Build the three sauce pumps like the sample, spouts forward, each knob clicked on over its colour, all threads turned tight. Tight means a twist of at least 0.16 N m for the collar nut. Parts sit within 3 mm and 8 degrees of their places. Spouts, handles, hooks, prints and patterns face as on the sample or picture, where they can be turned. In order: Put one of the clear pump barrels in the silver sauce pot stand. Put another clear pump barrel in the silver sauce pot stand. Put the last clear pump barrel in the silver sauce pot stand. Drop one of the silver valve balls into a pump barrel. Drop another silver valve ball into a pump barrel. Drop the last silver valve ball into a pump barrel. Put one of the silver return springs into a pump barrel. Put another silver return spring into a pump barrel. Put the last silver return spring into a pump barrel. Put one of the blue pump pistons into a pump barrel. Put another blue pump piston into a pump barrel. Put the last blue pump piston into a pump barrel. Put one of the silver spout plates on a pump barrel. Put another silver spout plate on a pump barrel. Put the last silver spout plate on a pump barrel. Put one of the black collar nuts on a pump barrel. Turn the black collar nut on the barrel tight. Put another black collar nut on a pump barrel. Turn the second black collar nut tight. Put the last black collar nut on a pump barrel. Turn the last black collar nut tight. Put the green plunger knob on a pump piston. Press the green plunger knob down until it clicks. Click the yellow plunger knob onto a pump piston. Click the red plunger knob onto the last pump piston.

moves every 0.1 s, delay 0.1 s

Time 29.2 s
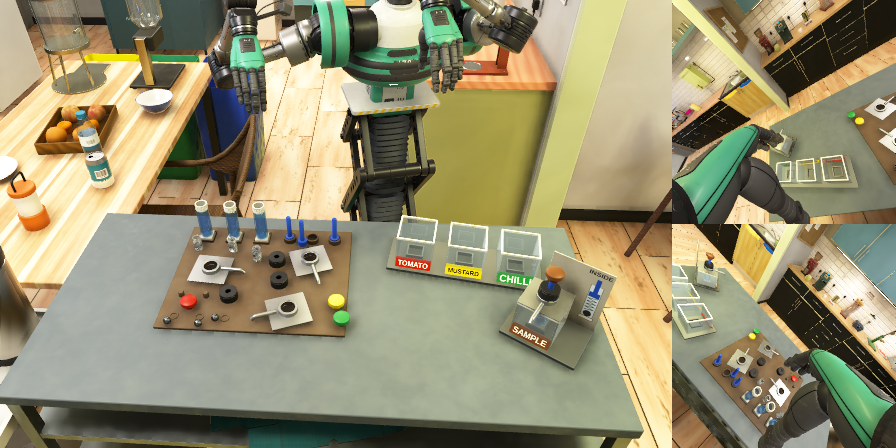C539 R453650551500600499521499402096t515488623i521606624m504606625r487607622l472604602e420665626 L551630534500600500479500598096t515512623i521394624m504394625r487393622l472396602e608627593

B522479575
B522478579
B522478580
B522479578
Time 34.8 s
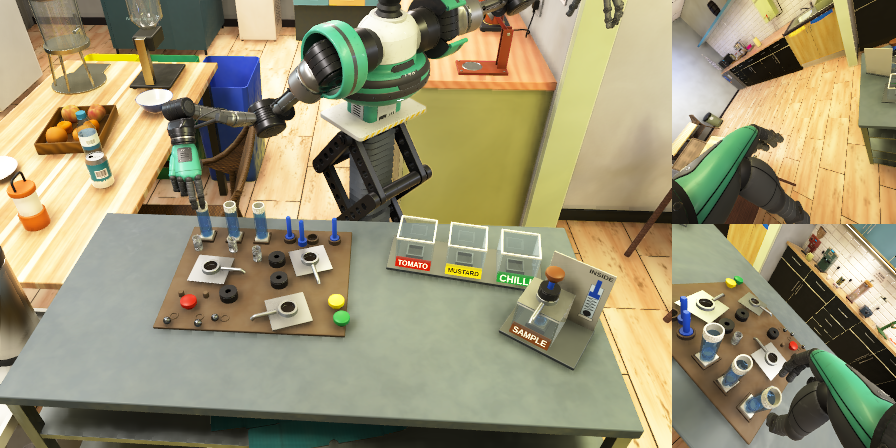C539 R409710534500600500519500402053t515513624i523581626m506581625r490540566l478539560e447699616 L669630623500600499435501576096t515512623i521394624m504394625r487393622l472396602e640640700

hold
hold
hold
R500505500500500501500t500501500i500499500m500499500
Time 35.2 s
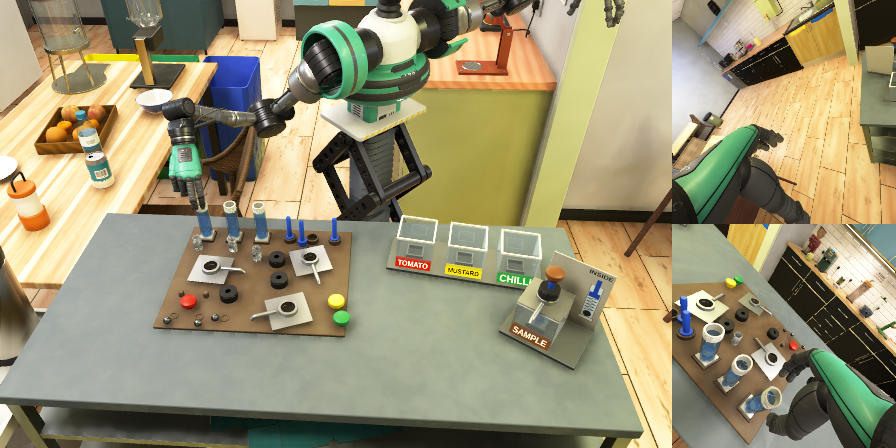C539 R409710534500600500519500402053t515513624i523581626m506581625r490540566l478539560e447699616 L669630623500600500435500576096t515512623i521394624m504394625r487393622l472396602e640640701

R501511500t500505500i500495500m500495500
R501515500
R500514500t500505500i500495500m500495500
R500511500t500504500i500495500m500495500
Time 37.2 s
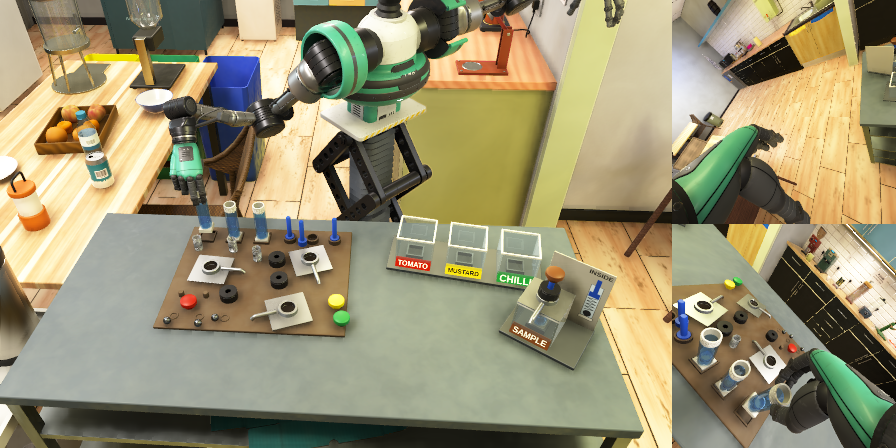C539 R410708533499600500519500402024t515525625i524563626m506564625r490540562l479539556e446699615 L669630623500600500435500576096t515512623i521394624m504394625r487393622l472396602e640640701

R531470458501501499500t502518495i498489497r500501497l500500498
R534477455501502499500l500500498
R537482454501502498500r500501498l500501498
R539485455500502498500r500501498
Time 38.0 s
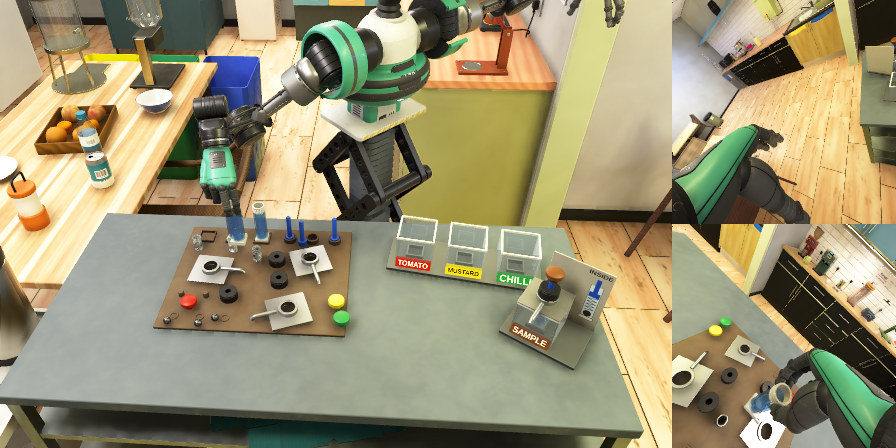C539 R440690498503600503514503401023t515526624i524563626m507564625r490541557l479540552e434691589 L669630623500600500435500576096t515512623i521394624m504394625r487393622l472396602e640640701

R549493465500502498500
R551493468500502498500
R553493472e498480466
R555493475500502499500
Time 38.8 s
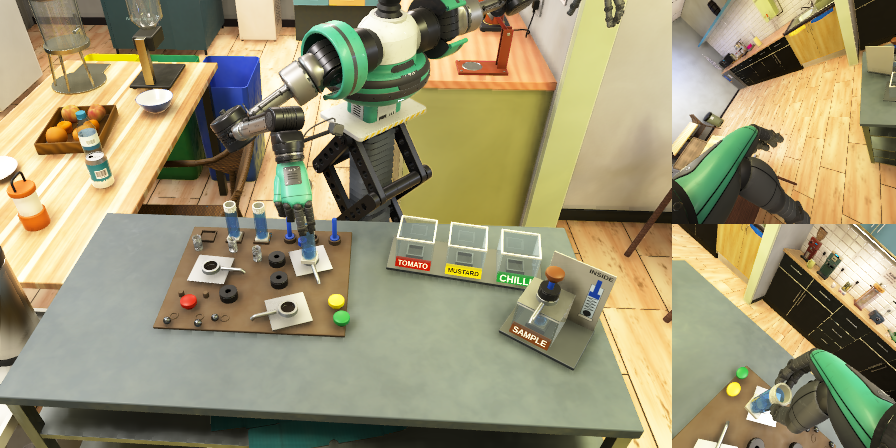C539 R484684475506600505510505401023t515526624i524563626m506563625r490542556l478541551e433676560 L669630623500600500435500576096t515512623i521394624m504394625r487393622l472396602e640640701

R560493497500502498500
R560493502501502498500e508454471
R560492506501502498500
R560493510501502498500
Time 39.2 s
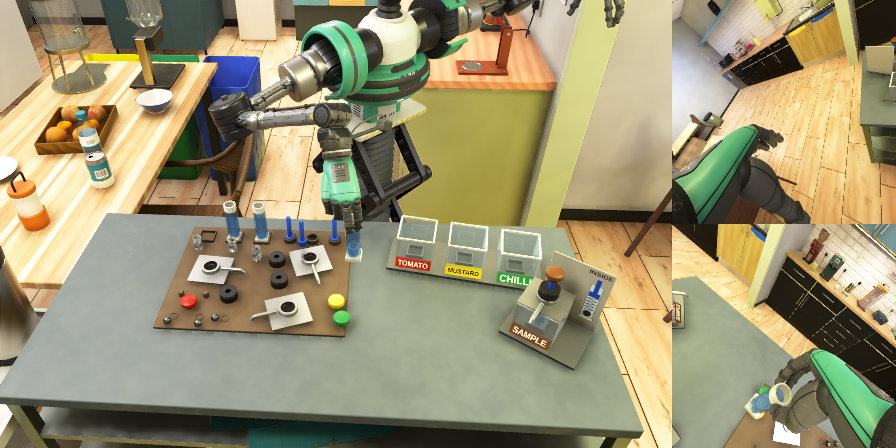C539 R508682475508599506507506400023t515526624i524563626m506563625r490542556l478541551e436660547 L669630623500600500435500576096t515512623i521394624m504394625r487393622l472396602e640640701

R559492514501501497500
R558493518501501497500
R557495521501501498500
R556498524501502498500
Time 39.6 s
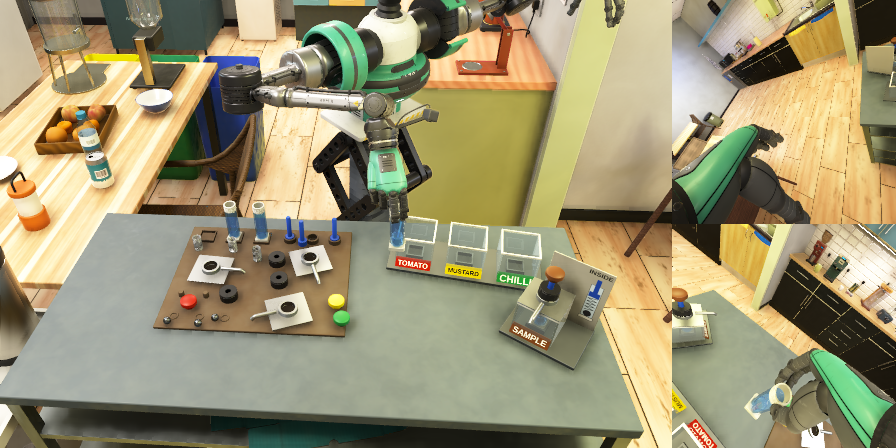C539 R532679480510599507505507400023t515526624i524563626m506563625r490542556l478541551e445638537 L669630623500600500435500576096t515512623i521394624m504394625r487393622l472396602e640640701

R556501526501502498500t503518495i498488496m500493497r500501500
R555505528501501498500
R552511530502501498500e545477488
R549518530502501498500
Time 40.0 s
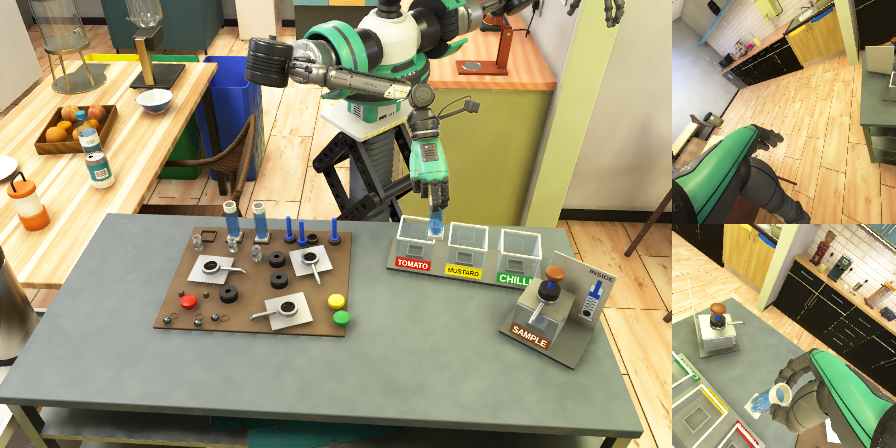C539 R555681491512599508503508400023t515525624i524563626m506563625r490543556l478541551e463620531 L669630623500600500435500576096t515512623i521394624m504394625r487393622l472396602e640640701

R544527529501502498500
R538534526501501498500
R527542520501501498500
R517546512
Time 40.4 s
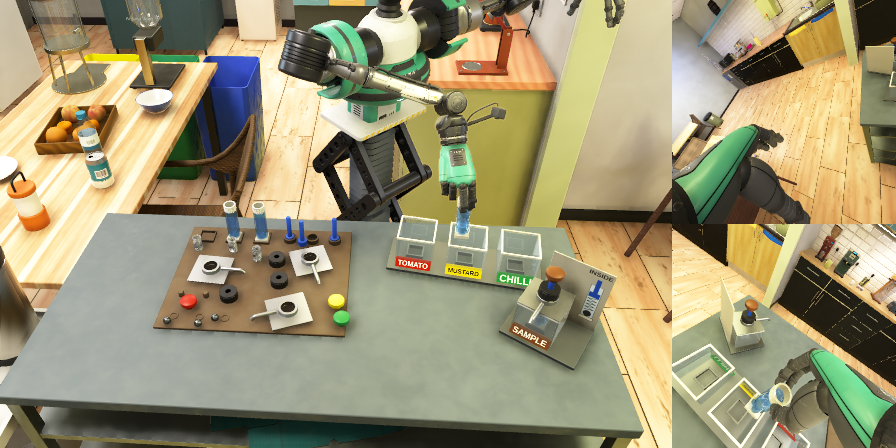C539 R572692503514599510501509400023t515525624i524563626m506563625r490543556l478541551e482615527 L669630623500600500435500576096t515512623i521394624m504394625r487393622l472396602e640640701

R507543506
R502535502
R499523500
R498514500
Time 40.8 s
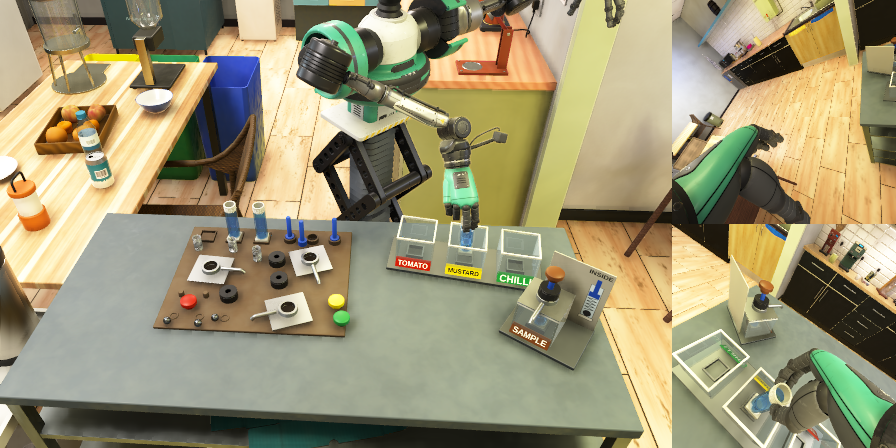C539 R575709505515598510501510400023t515525624i524563626m506563625r490543556l478541551e492619524 L669630623500600500435500576096t515512623i521394624m504394625r487393622l472396602e640640701

R500506500m500494498
R500503500
hold
hold
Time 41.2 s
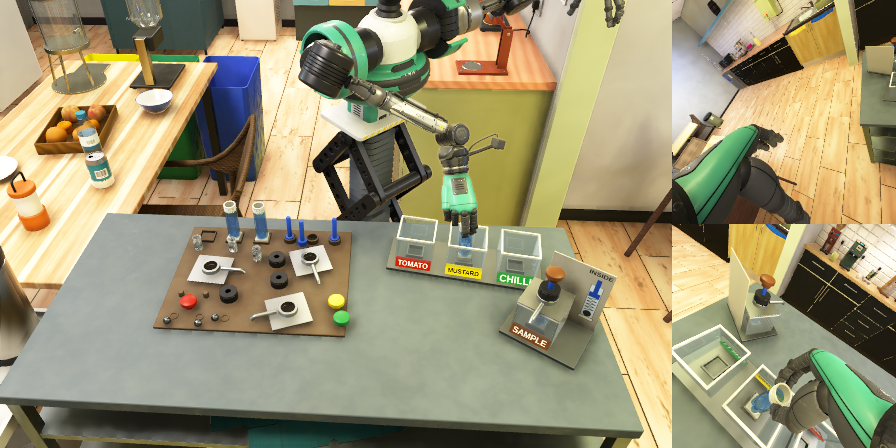C539 R575712505515598510501510400023t515525624i524563626m506563625r490543556l478541551e493621524 L669630623500600500435500576096t515512623i521394624m504394625r487393622l472396602e640640701

hold
hold
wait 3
R498497500500499497500
R497495500500498495500
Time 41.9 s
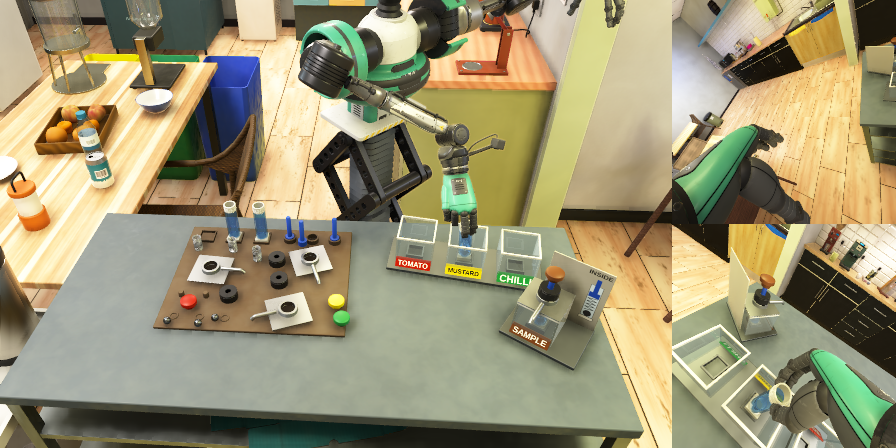C539 R575712505515598510501510400023t515525624i524563626m506563625r490543556l478541551e493621524 L669630623500600500435500576096t515512623i521394624m504394625r487393622l472396602e640640701

R497496500500499495500
R499498501500499497500
R500499500
hold
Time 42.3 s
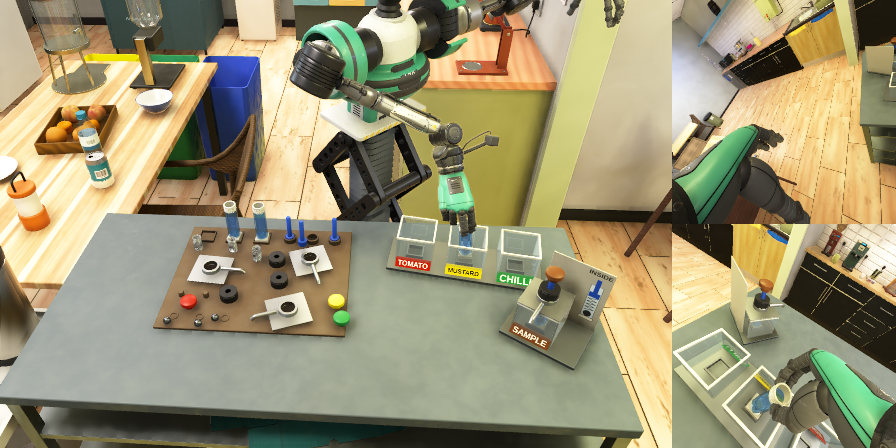C539 R575710505521597510503509400023t515525624i524563626m506563625r490543556l478541551e489621523 L669630623500600500435500576096t515512623i521394624m504394625r487393622l472396602e640640701

hold
hold
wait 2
R499501500500501499500
R500503500
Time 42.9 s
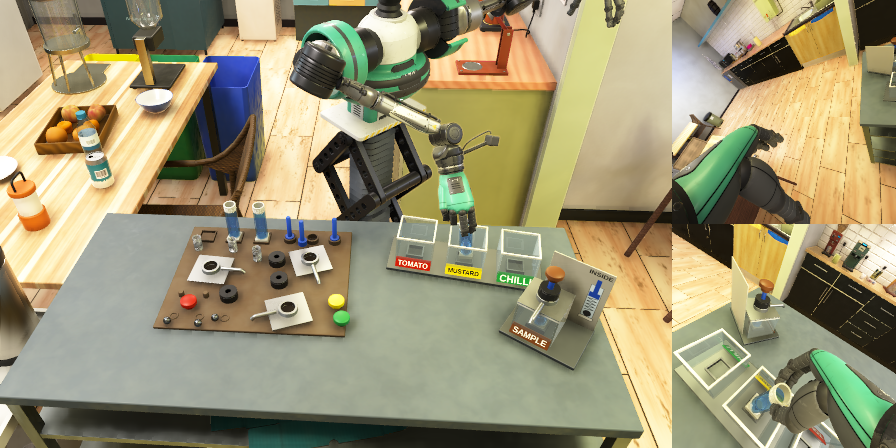C539 R575710505521597510503509400023t515525624i524563626m506563625r490543556l478541551e488621523 L669630623500600500435500576096t515512623i521394624m504394625r487393622l472396602e640640701

R499504500
R499503500
R499502499499500502500
R499501499498500504500
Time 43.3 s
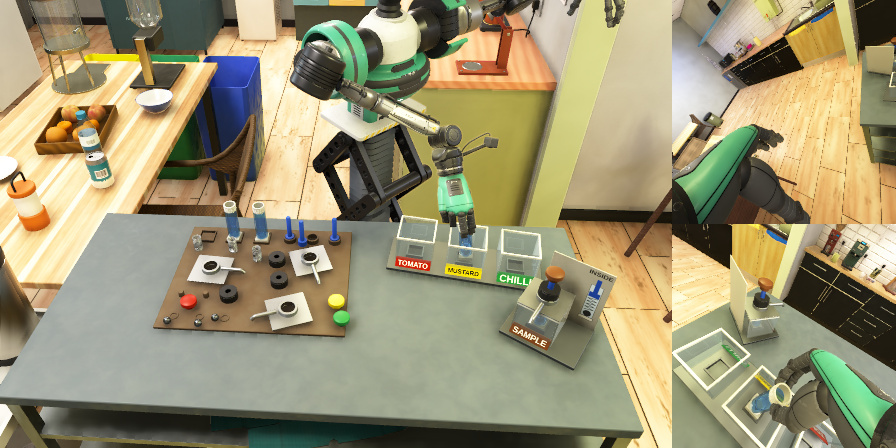C539 R575712505522597510502509400023t515525624i524563626m506563625r490543556l478541551e488622523 L669630623500600500435500576096t515512623i521394624m504394625r487393622l472396602e640640701

R501501501497500505500
R503502502497500505500
R505502503497500505500
R505502503497500504500
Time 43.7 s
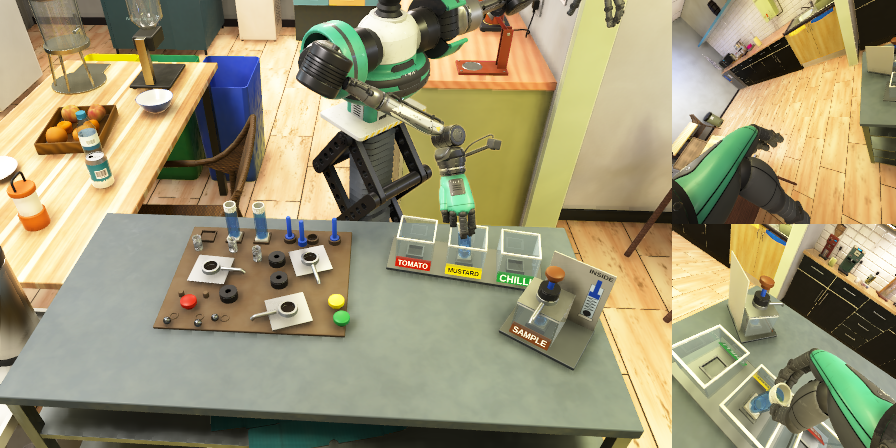C539 R575713505516599506502506400023t515525624i524563626m506563625r490543556l478541551e493621523 L669630623500600500435500576096t515512623i521394624m504394625r487393622l472396602e640640701

R505502503498500504500
R505502503498500504500
R505502503498500503500e512503500
R505503504497500503500e511506499
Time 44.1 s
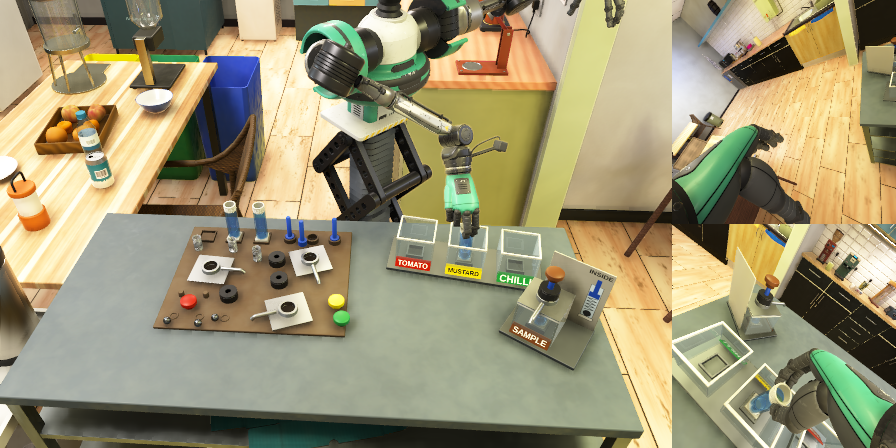C539 R577714506510599503502503400023t515525624i524563626m506563625r490543556l478541551e499620524 L669630623500600500435500576096t515512623i521394624m504394625r487393622l472396602e640640701

R505503503498500503500
R503502502498500502500
hold
hold
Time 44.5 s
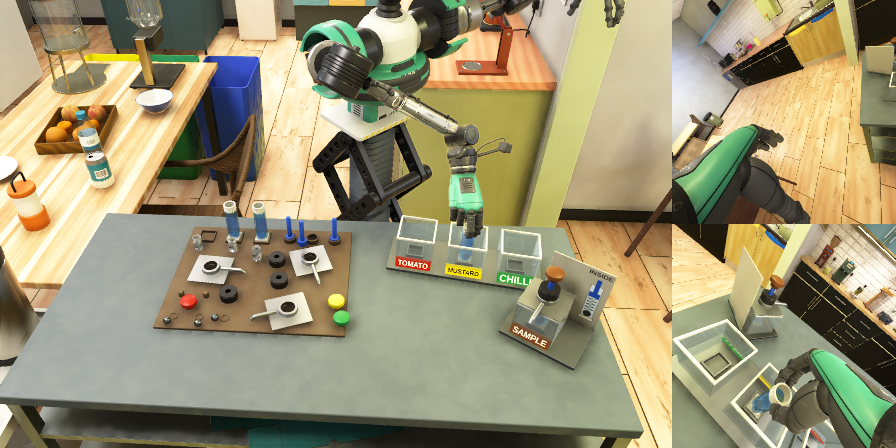C539 R578715507506600501502500400023t515525624i524563626m506563625r490543556l478541551e503622524 L669630623500600500435500576096t515512623i521394624m504394625r487393622l472396602e639640701

hold
R500501500t501511498i498492498m500497499
R500502500t500502500i500499500m500499500
R500501500t500499500i500501500m500501500
Rt500499500i500501500m500502500
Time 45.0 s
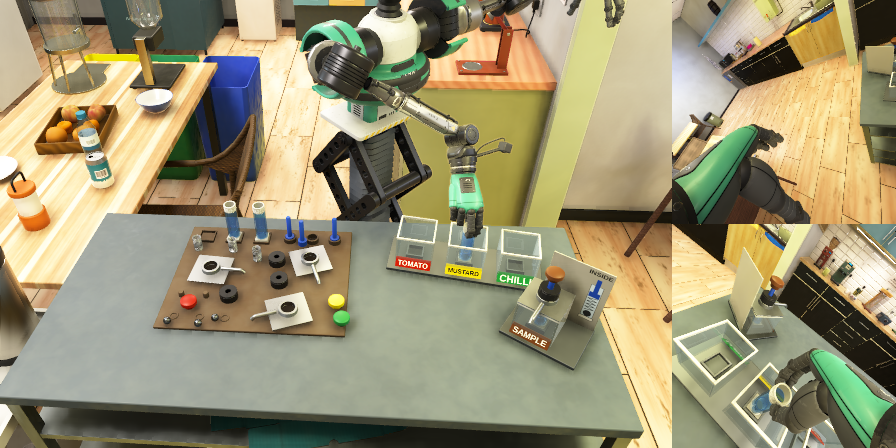C539 R579715507506600500501499400024t515525625i524563626m506563625r490543556l478541551e503622524 L669630623500600500435500576096t515512623i521394624m504394625r487393622l472396602e639640701

R499500500t500499500i500502500m500502500
R500498500t500498500i500503500m500503500
R500493500t500493499i500511499m500508500r500499502l500499501
R499486499t500489499i500514499m500513500r500497504l500499503
R494479496t500490500i499513499m500513500r500498506l501497504
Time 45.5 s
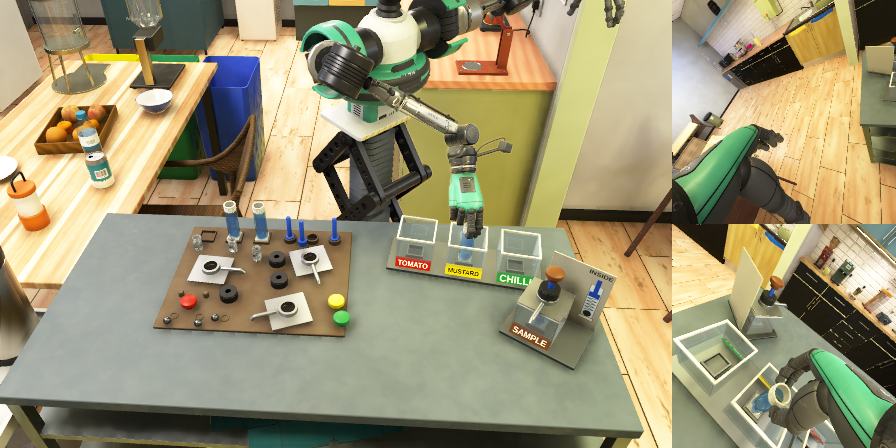C539 R578714507506600500502500400033t515521625i524569626m506568625r490543557l478541551e503621524 L669630623500600500435500576096t515512623i521394624m504394625r487393622l472396602e639640701

R486476491t500495500r500500504l501499505
R472479482501499501500i500502500r500500503
R459485475501498501500t500501500r500500502l500501503
R449491471500497501500r500500502l500500502
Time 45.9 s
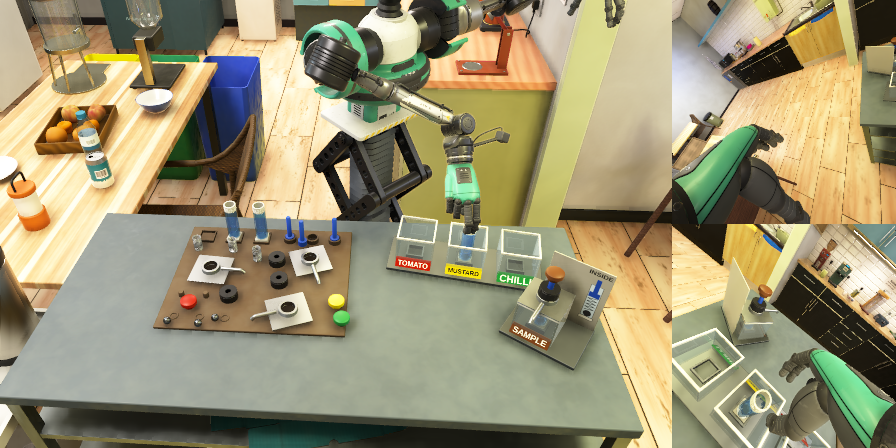C539 R573706503506600500502500400054t515512624i524581625m506581625r490541562l478539557e494618525 L669630624500600499435500576096t515512623i521394624m504394625r487393622l472396602e639640701

R446495471r500500502
R445497474500497501500r500500502l501500501
R444499476500497501500l501500501e437529514
R443500479500497501500
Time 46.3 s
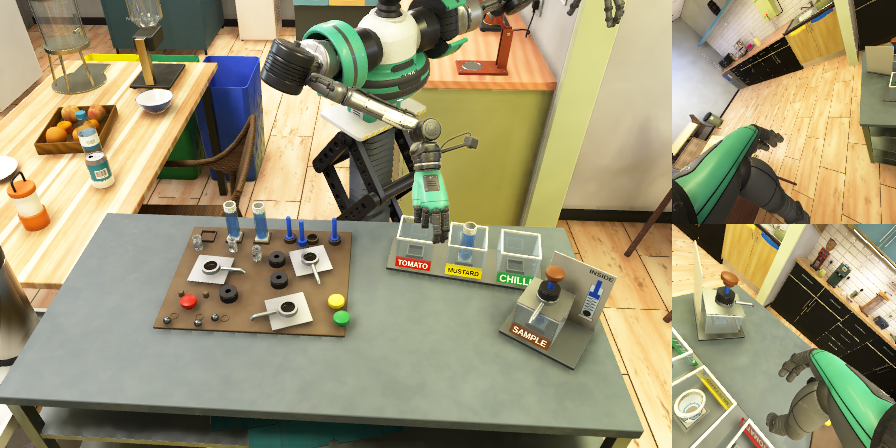C539 R552703491505600500506500400053t515513624i524581625m506581625r490541565l478539559e469621527 L669630623500600500435500576096t515512623i521394624m504394625r487393622l472396602e639640701

R442501482500498501500
R445502487500497501500
R448503491500497501500e456585538
R448503494500497501500e468585545
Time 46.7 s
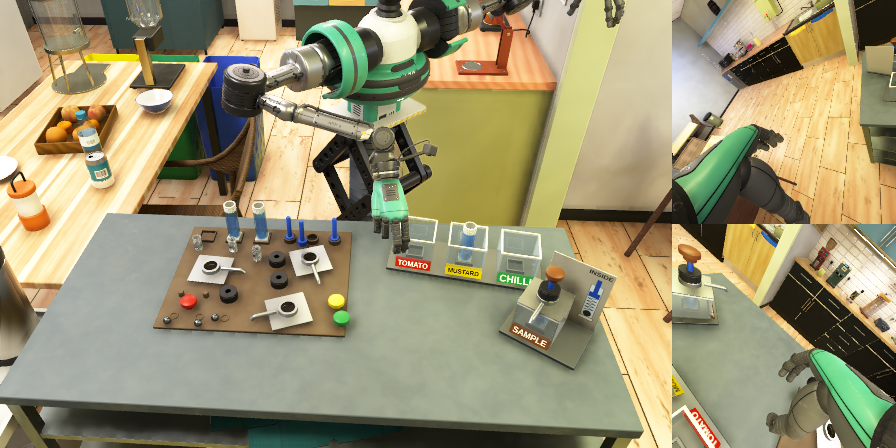C539 R528703484504600500510500400053t515513624i524581625m506581625r490541565l479539559e444642537 L669630623500600499435500576096t515512623i521394624m504394625r487393622l472396602e639640702

R443502496500497501500e477572551
R439502500e483554553
R438502505499498502500e487541553
R438501510499497502500e490530553
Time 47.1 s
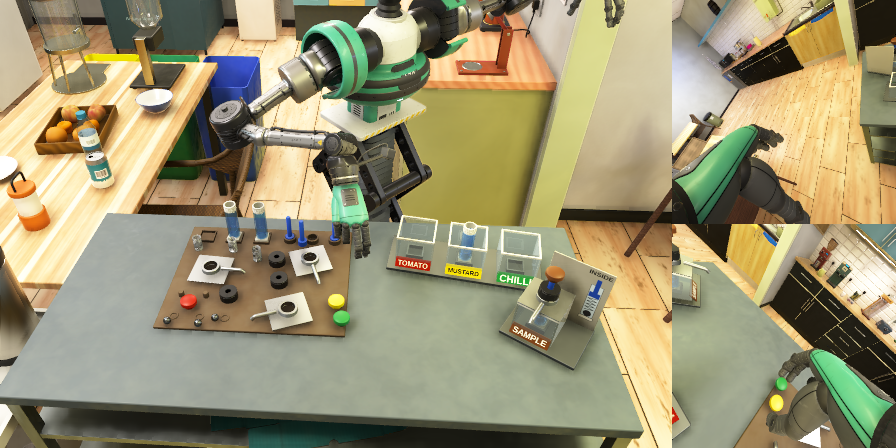C539 R506704482504600501514500401053t515513624i524581625m506581625r490541565l479539559e433672557 L669630623500600500435500576096t515512623i521394624m504394625r487393622l472396602e639640702

R439502514500497502500e492523552
R441502519500497501500e495517551
R443502523500497501500e498513550
R445501527500497501500e500509550
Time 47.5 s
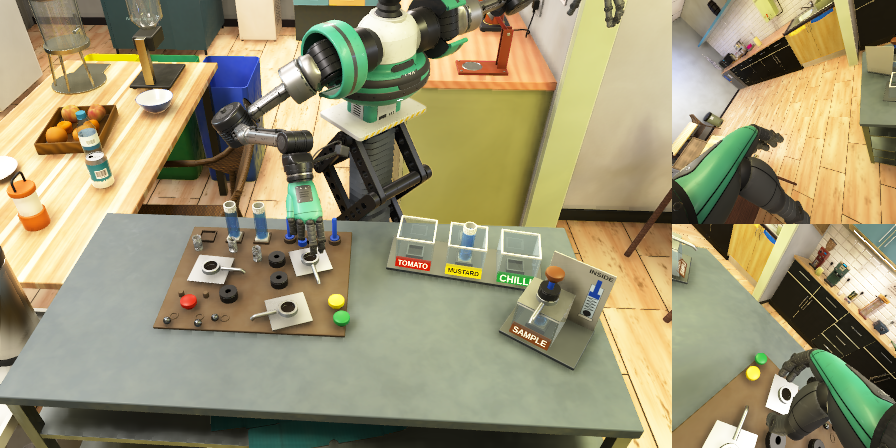C539 R484705487502600500517500402053t515513624i524581625m506581625r490541565l479539559e430683579 L669630623500600500435500576096t515512623i521394624m504394625r487393622l472396602e640640701

R448501530500497502500
R450501534
R452501536500498501500e512509545
R454501539501497501500e517512542
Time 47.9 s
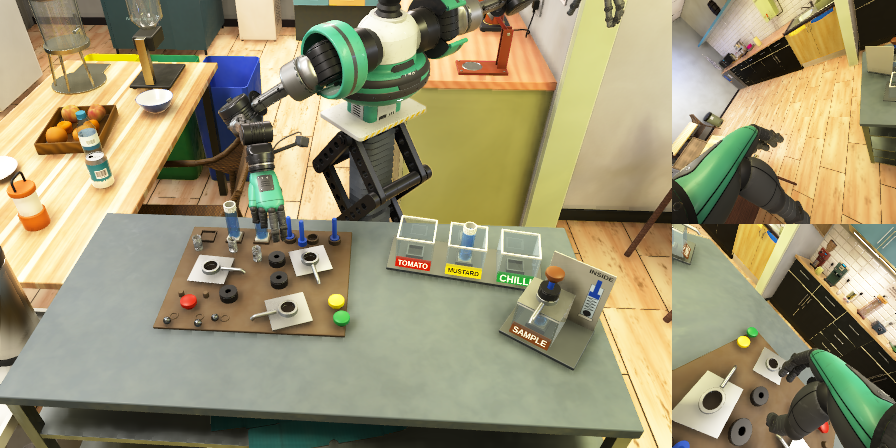C539 R460706500501600499522499402053t515513624i524581625m506581625r490541565l479539559e431687599 L669630623500600500435500576096t515512623i521394624m504394625r487393622l472396602e640640701

R456502541501497501500e523516536
R458502543501497501500e522511535
R460503544501497501500
R464503542
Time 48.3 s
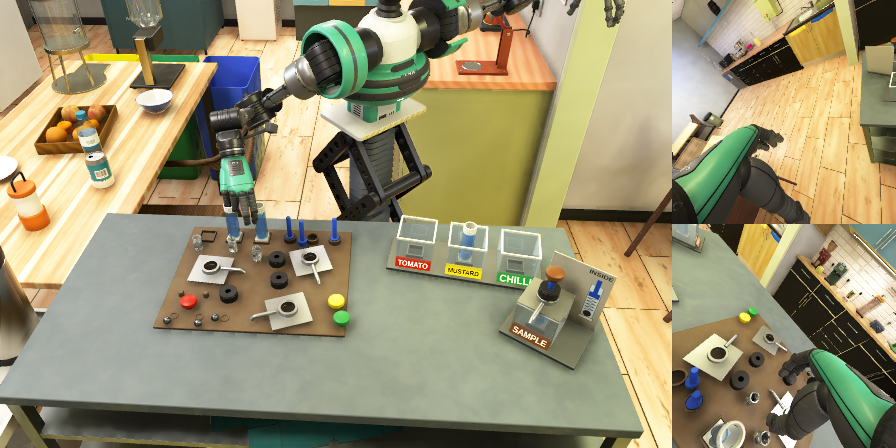C539 R441706517500600500525500403053t515513624i524581625m506581625r490541565l479539559e440692616 L669630623500600500435500576096t515512623i521394624m504394625r487393622l472396602e639640701

R470502537500499500500e515500524
R480504526e515507512
R490507513e512511502
R497507504e507508497
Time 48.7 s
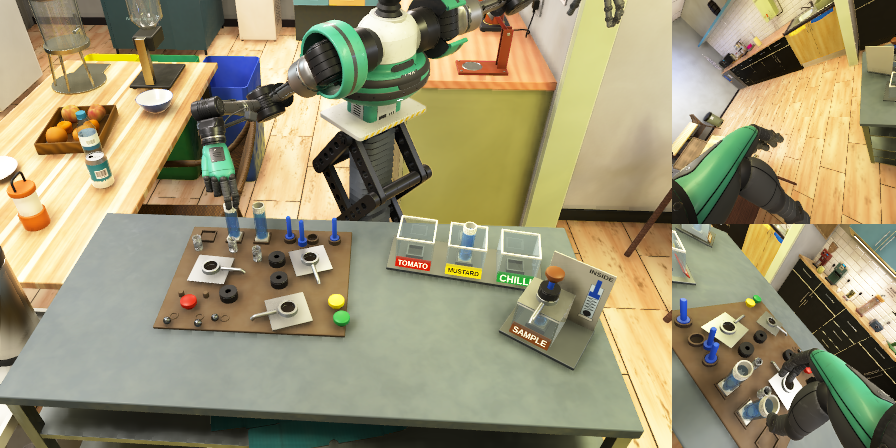C539 R429708532499600499527499404053t515513624i524581625m506581625r490541565l479539559e446693626 L669630624500600500435500576096t515512623i521394624m504394625r487393622l472396602e640640701

R499504500
hold
hold
hold
